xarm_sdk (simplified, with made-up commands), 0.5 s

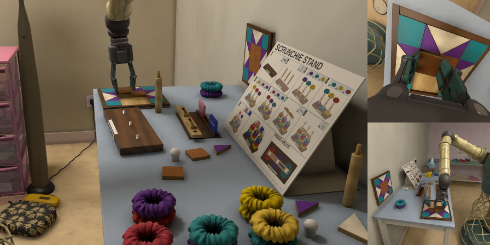R 697 126 48, 5 -9 -99, 96 -26 7, 49. Base. Camera 110 -1238 474, 49 79 -36, 85 -52 3
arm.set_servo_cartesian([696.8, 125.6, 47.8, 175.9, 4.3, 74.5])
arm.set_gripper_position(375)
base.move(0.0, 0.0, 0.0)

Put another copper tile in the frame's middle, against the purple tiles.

arm.set_servo_cartesian([696.4, 125.9, 42.8, 175.8, 4.2, 74.5])
arm.set_gripper_position(347)
